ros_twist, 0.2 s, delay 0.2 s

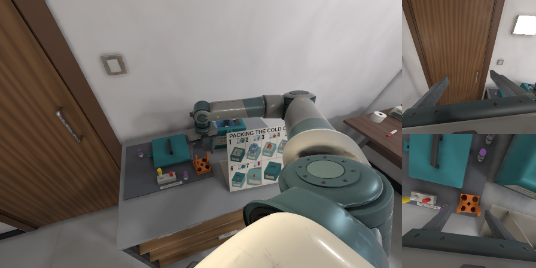R 497 -375 947, 0 0 -100, -32 -95 0, 97. L 436 473 1554, 89 -36 -27, -32 -93 20, 128. Base. Head -40 44. Camera 117 -52 1570, 55 -46 -70, -64 -77 0

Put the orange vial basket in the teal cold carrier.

right_twist: {linear: {x: 0.001, y: -0.003, z: 0.001}, angular: {x: -0.01, y: 0.01, z: 0.00}}
right_gripper: {position: 0.061}
left_twist: {linear: {x: 0.000, y: 0.000, z: 0.000}, angular: {x: 0.00, y: 0.00, z: 0.00}}
left_gripper: {position: 0.128}
cmd_vel: {linear: {x: 0.000, y: 0.000}, angular: {z: 0.00}}
head: {pan: 0.00, tilt: 0.00}
